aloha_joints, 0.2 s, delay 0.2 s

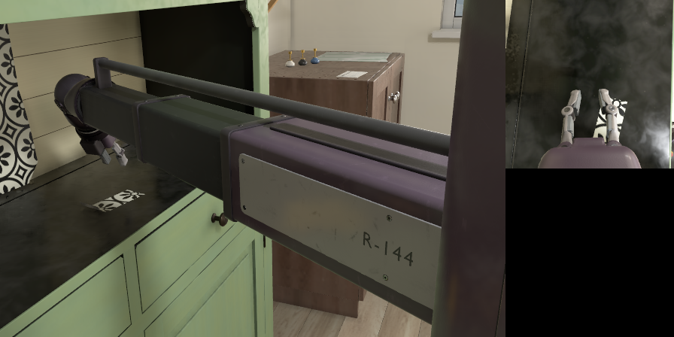R joints -16 189 189 -29 -67 -119, 972 170 65, 49 -32 -81, -62 -79 -6, 27. Torso joints 583. Camera -110 292 402, 88 -35 -33, -38 -93 -3
[-0.274, 0.189, 0.189, -0.498, -1.177, -2.083, 0.38, 0.583]

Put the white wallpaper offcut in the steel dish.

[-0.349, 0.169, 0.169, -0.563, -1.294, -1.946, 0.42, 0.583]
